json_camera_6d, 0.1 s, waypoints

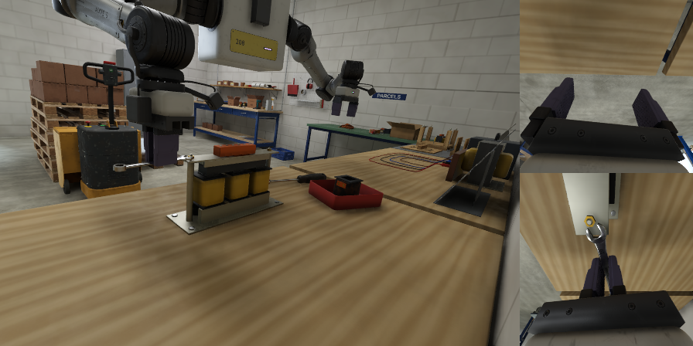R -161 -27 427, -10 96 28, 82 24 -52, 11. L 358 -255 1109, -10 96 27, -81 8 -58, 94. Base. Camera 252, 10 -96 -27
{"right": {"position": [-0.161, -0.027, 0.427], "rotation": [0.566, -0.175, 0.805, 0.818, 0.237, -0.524], "gripper": 0.011}, "left": {"position": [0.358, -0.255, 1.109], "rotation": [0.580, 0.280, -0.765, -0.809, 0.082, -0.582], "gripper": 0.094}, "base": [0.000, 0.000, 0.000]}

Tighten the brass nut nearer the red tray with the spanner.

{"right": {"position": [-0.159, -0.041, 0.421], "rotation": [0.507, -0.184, 0.842, 0.856, 0.219, -0.468], "gripper": 0.000}, "left": {"position": [0.358, -0.255, 1.109], "rotation": [0.580, 0.280, -0.765, -0.809, 0.082, -0.582], "gripper": 0.094}, "base": [0.000, 0.000, 0.000]}
